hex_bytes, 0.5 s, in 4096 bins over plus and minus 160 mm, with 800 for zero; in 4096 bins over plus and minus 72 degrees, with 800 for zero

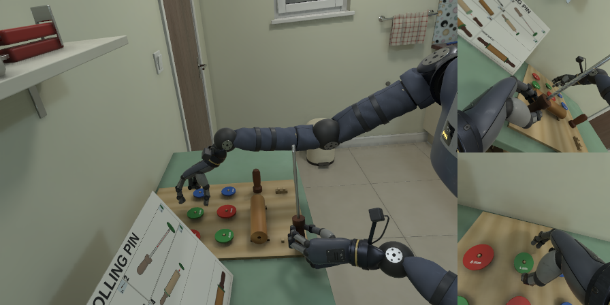R -176 566 800, -10 95 -29, -95 0 32, 67, tips 15 6 124, 24 88 125, 6 89 125, -10 40 66, -22 39 60. L 118 555 613, -39 20 90, 92 3 40, 18, tips 15 -28 124, 23 -61 125, 6 -61 125, -10 -43 56, -22 -42 50. Base. Camera 629, -5 45 89, 99 11 0

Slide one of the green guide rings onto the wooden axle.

8008008008008008004B88008008008008008008008008008008008008008008007F27FD7CD80A88E7CFF6E800800800800800800800800800800800800800800800800800800
